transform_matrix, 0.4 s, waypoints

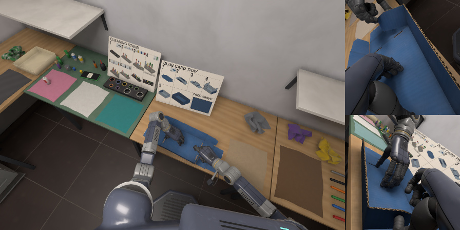R 415 -8 66, 29 37 -88, 55 69 47, 28, tips 16 17 106, 17 76 107, 6 44 75, -10 40 66, -22 39 60. L 479 151 16, 1 -2 -100, 19 98 -2, 90, tips 15 6 125, 21 -99 126, 4 -100 125, -12 -100 122, -28 -99 105. Base. Camera 96 121 1004, 50 7 -86, 21 -98 5
right matrix: -0.779 0.553 0.295 0.415 0.627 0.687 0.367 -0.008 0.000 0.471 -0.882 0.066; gripper: 0.028; thumb: 0.016 0.017 0.106; index: 0.017 0.076 0.107; middle: 0.006 0.044 0.075; ring: -0.010 0.040 0.066; little: -0.022 0.039 0.060
left matrix: -0.981 0.191 0.010 0.479 0.191 0.981 -0.023 0.151 -0.014 -0.021 -1.000 0.016; gripper: 0.090; thumb: 0.015 0.006 0.125; index: 0.021 -0.099 0.126; middle: 0.004 -0.100 0.125; ring: -0.012 -0.100 0.122; little: -0.028 -0.099 0.105
base: 0.000 0.000 0.000

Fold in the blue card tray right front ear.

right matrix: -0.853 0.461 0.245 0.419 0.522 0.752 0.402 0.018 0.001 0.471 -0.882 0.070; thumb: 0.015 0.018 0.106; index: 0.016 0.076 0.107; middle: 0.006 0.044 0.074; little: -0.021 0.039 0.060
left matrix: -0.982 0.189 -0.003 0.476 0.189 0.982 -0.001 0.151 0.003 -0.001 -1.000 0.000; gripper: 0.076; thumb: 0.014 0.001 0.126; index: 0.021 -0.100 0.125; middle: 0.003 -0.100 0.128; little: -0.027 -0.100 0.104
